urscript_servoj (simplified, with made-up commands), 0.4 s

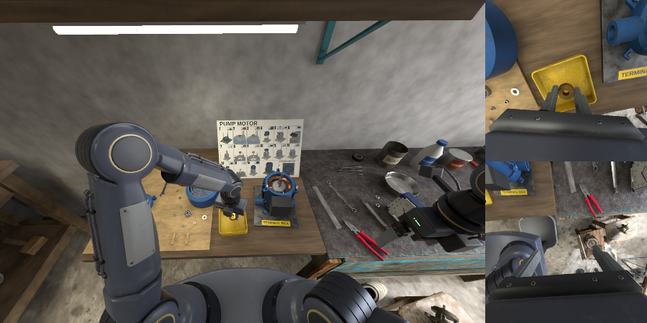R joints -28 -40 -24 115 -36 104 1, 173 -380 1172, 0 0 -100, 0 -100 0, 104. L joints -26 41 3 114 -32 39 36, 369 28 919, 0 0 -100, -34 -94 0, 31. Torso joints 561. Base. Camera 51 -4 1575, 69 -2 -73, -3 -100 0
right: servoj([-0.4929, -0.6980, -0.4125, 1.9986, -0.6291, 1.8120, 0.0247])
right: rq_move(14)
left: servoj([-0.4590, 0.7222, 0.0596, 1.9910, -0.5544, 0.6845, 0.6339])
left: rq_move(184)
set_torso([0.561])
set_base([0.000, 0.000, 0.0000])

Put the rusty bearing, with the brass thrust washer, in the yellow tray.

left: servoj([-0.4657, 0.8038, 0.0182, 1.9974, -0.5943, 0.5924, 0.6663])
left: rq_move(255)
